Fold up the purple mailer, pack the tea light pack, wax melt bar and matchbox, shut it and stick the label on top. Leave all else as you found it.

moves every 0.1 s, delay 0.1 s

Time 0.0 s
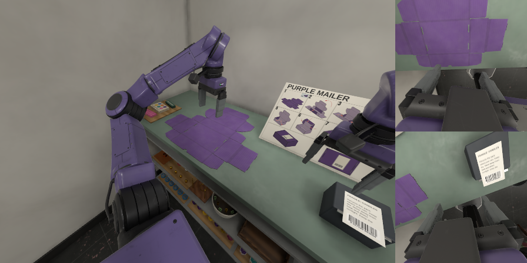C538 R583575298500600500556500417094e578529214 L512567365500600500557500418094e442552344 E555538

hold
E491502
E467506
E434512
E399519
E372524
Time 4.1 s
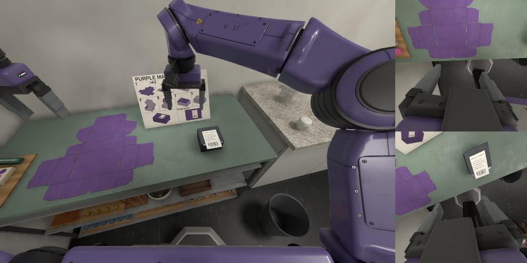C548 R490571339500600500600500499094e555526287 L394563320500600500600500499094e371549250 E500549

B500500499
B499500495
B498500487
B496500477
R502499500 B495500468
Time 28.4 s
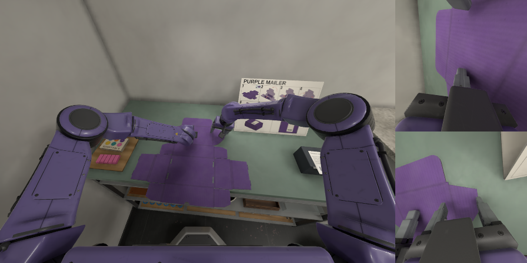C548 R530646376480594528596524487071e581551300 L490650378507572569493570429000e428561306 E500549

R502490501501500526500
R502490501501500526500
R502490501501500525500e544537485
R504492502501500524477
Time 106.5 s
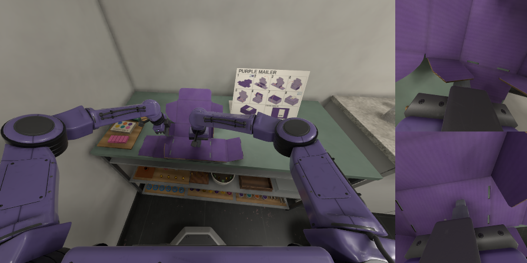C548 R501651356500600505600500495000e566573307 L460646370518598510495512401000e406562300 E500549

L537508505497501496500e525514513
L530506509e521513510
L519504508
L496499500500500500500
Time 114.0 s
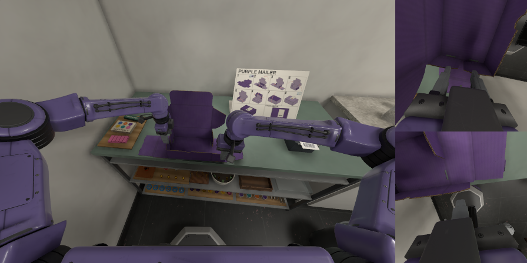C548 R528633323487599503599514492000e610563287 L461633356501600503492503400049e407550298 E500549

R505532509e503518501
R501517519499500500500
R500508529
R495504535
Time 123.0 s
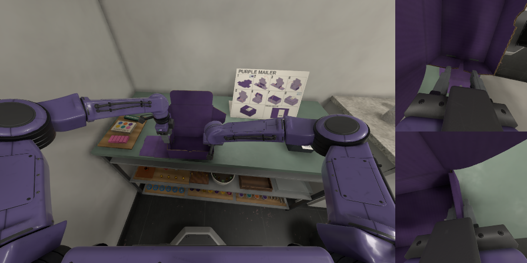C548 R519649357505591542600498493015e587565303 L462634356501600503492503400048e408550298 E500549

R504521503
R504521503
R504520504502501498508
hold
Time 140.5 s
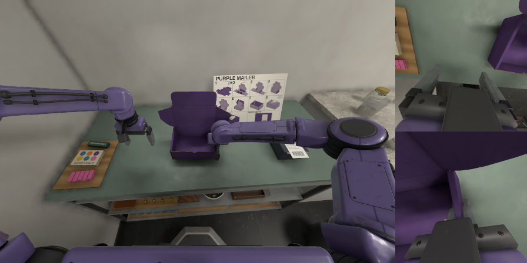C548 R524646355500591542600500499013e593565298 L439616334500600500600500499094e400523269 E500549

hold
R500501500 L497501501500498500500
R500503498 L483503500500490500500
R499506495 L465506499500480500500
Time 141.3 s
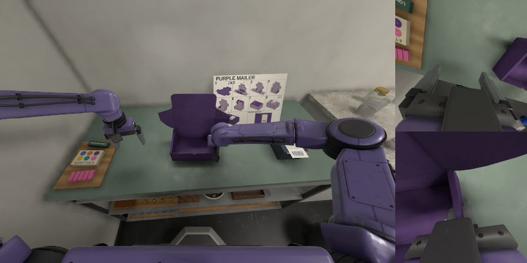C548 R523648354500591542600500499013e593565298 L426618334500600500597500526094e397523266 E500549

L446510500500468501500e492503491
R501503500501500500517 L446509500500468501500e493503493
L446510499500468501500e494503496
R501500498501500500505 L446509499500468501500e494503497
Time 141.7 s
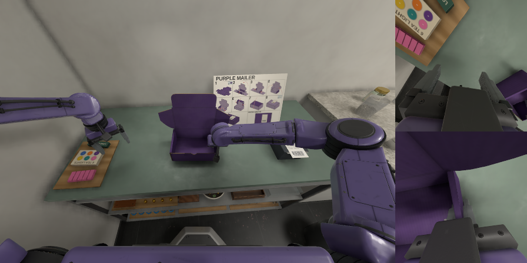C548 R523648354500591541600500499030e593566298 L405622334501600500578500563094e392524262 E500549

R501483490 L446510499500468501500e494505499
R501463482501500499503 L447509500500468501500
R502444477501497499500e515471485 L446509499500469500500
R504439478500493498500e520471481 L446509499500469501500
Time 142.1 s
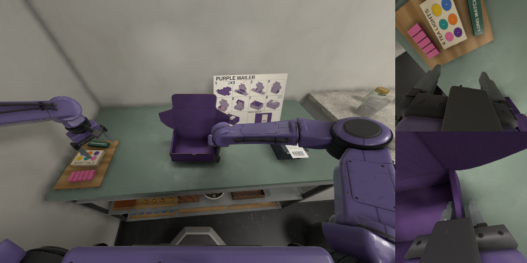C548 R524644351500591541600500499036e595563296 L389625333500600500553500585094e391526261 E500549

R510447488497483497500e523482480 L446511498500469501500
R515459501495474495504e523493482 L448515499500469501500
R520470512493468494500e521501485 L456527500500473500500
R521476517493465493500e516505489 L466538501500480500500
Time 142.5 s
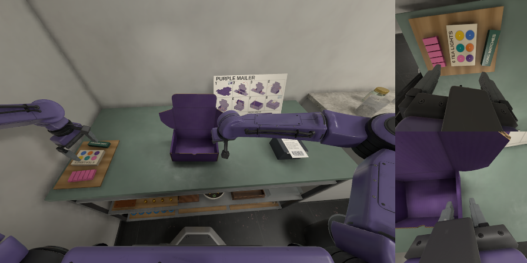C548 R527625347495592539598497519040e604556289 L369629334500600500515500599094e388531266 E500549

R522478518493465493500e512505492 L479539500500488501500
R521479517494465493504e508505495 L490531500
R522478517494465494500e504504498 L497517500
R523479516494465494500e500504501 L501508500501500500500
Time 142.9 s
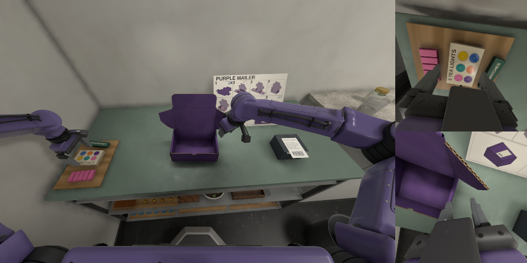C548 R534617352489595528582493557044e608558287 L362641333500600499500501600094e386537270 E500549

R523479517493465494500e496502504
R522479517493465493504e492501507
R522478517493464493500e489500509
R523479517494464493500
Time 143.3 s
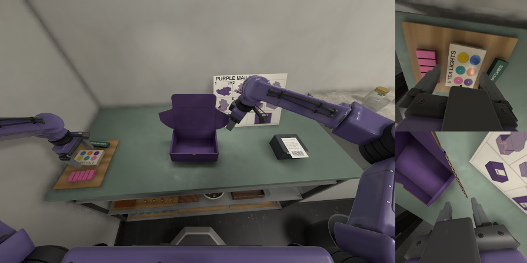C548 R541610358487598515552494585048e605559289 L362642333500600500500500600094e385538270 E500549

R524479517494465493500
R523479516494466494500
R518483513495473495500
R512488509497481496503
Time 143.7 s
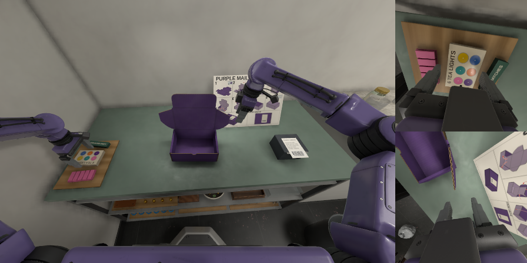C548 R548604363490599504518497598048e601558292 L362642333500600500500500600094e385538270 E500549

R506494505
R503497502500496499500
L500499499
hold
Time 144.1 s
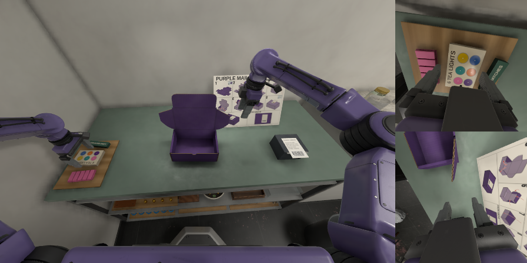C548 R552601365493600500501500600051e598557294 L362642333500600500500500600094e385538270 E500549

hold
hold
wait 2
L502503503
L504506505
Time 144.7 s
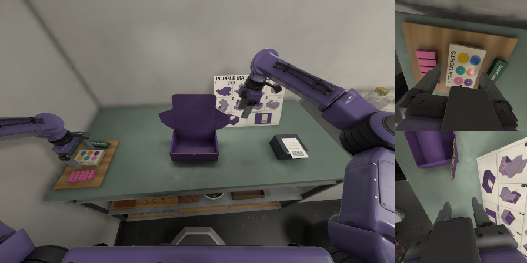C548 R552601365493600500501500600051e598557294 L362642333500600500500500600094e385538270 E500549

L504510505
L503512504
L501514501
R500500499 L500513500
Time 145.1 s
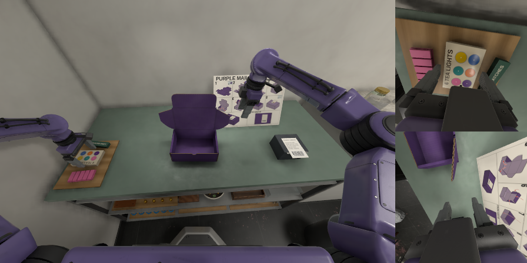C548 R552601365493600500501500600051e598557293 L363646335500600500500500600094e385540272 E500549

L500511499
L500507500
hold
hold
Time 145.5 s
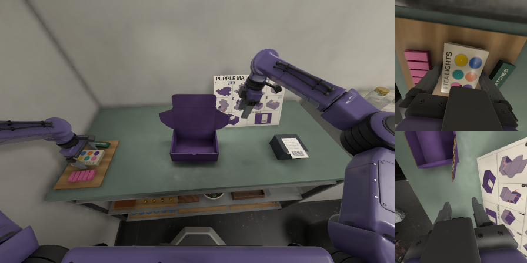C548 R552601365493600500501500600051e598557293 L363649335500600500500500600094e385541273 E500549

hold
L500500500500500500483
hold
hold
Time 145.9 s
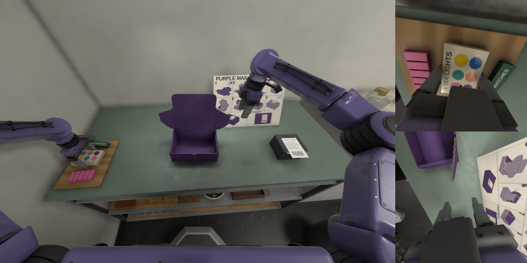C548 R552601365493600500501500600051e598557293 L363649335500600500501500600081e385541273 E500549

hold
L500500500500500500495
hold
L500498500
L500485500
L500473500
L500473500
L501484499e500493493
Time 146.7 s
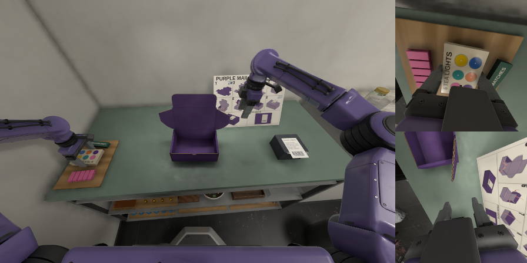C548 R552601365493600500501500600051e598557293 L363644335500600500501500600081e386538271 E500549

hold
hold
hold
hold
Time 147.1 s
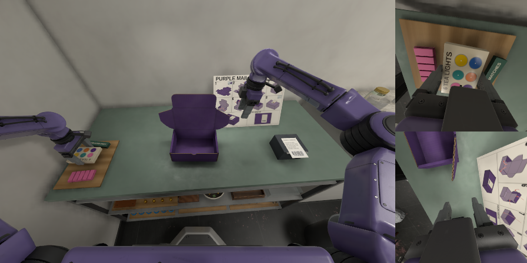C548 R552601365493600500501500600051e598557293 L363642335500600500501500600081e386538270 E500549

L518484502
L535470504
L552460506500504500500
L559462505500509500500e524471493
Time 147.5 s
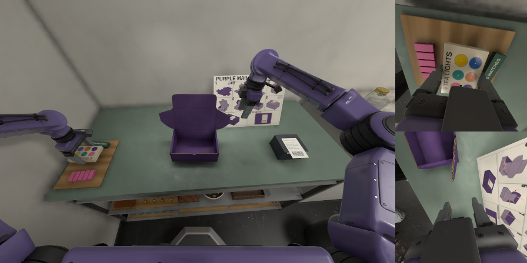C548 R552601365493600500501500600051e599557293 L368638335500600500501500600081e388534270 E500549

L562472505500519500500e519478494
L563483505500528500500e514486497
L563492505499534500500e511492502
L564496505499537500500
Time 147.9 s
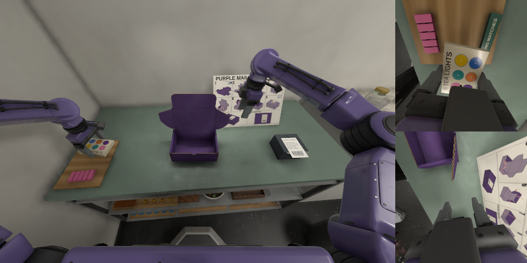C548 R552601365493600500501500600051e598557294 L387628337499600500518500598081e395525268 E500549

L564497505500537500500
L564497504500537499500
L564497504500537499500e510500511
L563497504500537499500e510502514
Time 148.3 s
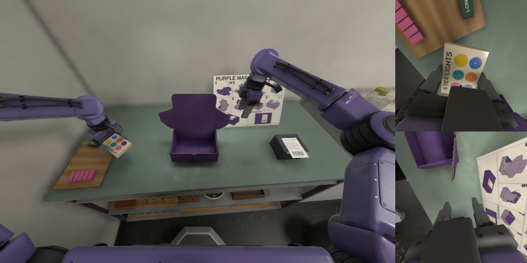C548 R552601365493600500501500600051e598557293 L411626339499600500561500579081e400524271 E500549

L563497505500537499500e511503516
L563497505500537500500e514504518
L564497505500537500500
L564497504500537500500
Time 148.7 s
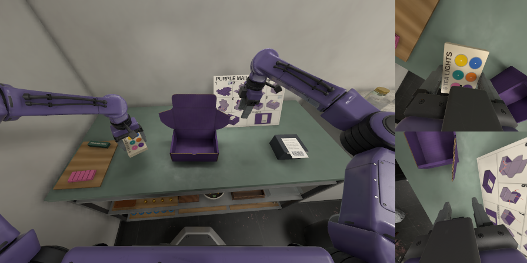C548 R552601365493600500501500600051e598557293 L430626340500600500586500550081e404524275 E500549

L565497505500535499500
L566498508500531499500
L567499512500523499500e533510526
L568500516500514499500e539512527
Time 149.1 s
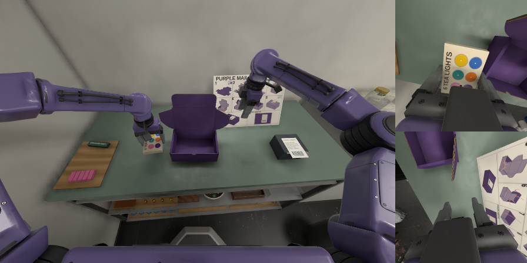C548 R552601365493600500501500600051e598557293 L454625342499600500600501508081e415527285 E500549

L568501519e544514527
L566504521e548516525
L558517519e546521524
L547532515e540527523
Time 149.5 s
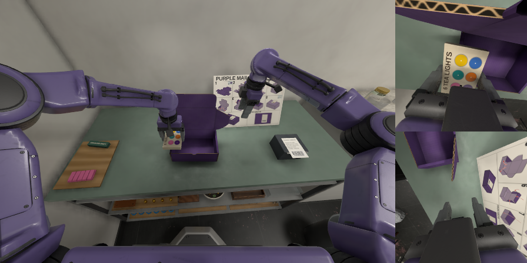C548 R552601365493600500501500600051e598557293 L476626348499600499600501499081e430532293 E500549

L530549510e529532522
L514558506e520533520
L503553502e511528515
L499540501
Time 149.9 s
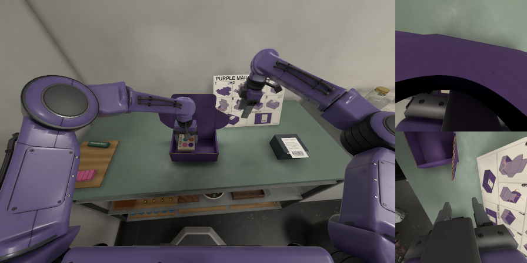C548 R552601365493600500501500600051e598557293 L487641351500600499600500499081e439543300 E500549

L498524501
L499514500501499500511
hold
hold
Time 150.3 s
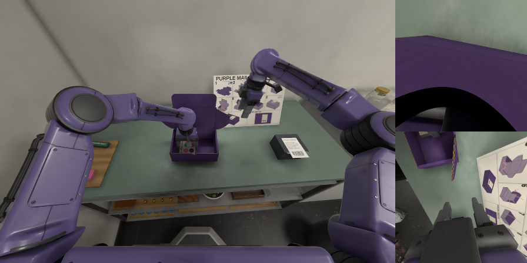C548 R552601365493600500501500600051e598557293 L486650351500600500600500499092e440546302 E500549

hold
hold
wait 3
L500477500
L499454500
